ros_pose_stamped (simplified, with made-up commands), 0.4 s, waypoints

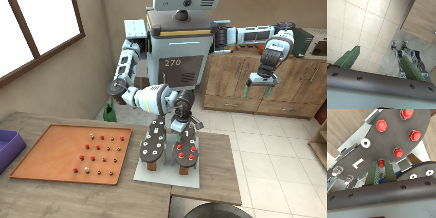R 505 -110 155, -1 -1 -100, 74 -68 0, 16. L 377 330 248, 0 1 -100, -20 -98 0, 100. Base. Camera 1040 -307 768, -77 17 -62, 20 98 1
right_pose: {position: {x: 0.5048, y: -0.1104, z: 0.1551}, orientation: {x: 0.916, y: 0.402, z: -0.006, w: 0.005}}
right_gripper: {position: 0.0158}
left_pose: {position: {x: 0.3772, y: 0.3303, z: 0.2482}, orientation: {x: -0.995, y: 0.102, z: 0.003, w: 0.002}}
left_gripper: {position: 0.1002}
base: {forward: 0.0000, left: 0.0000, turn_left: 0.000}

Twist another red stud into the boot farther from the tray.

right_pose: {position: {x: 0.5048, y: -0.1104, z: 0.1541}, orientation: {x: 1.000, y: -0.025, z: -0.003, w: 0.007}}
right_gripper: {position: 0.0000}
left_pose: {position: {x: 0.3772, y: 0.3304, z: 0.2483}, orientation: {x: -0.995, y: 0.102, z: 0.002, w: 0.002}}
base: {forward: 0.0000, left: -0.0002, turn_left: 0.000}
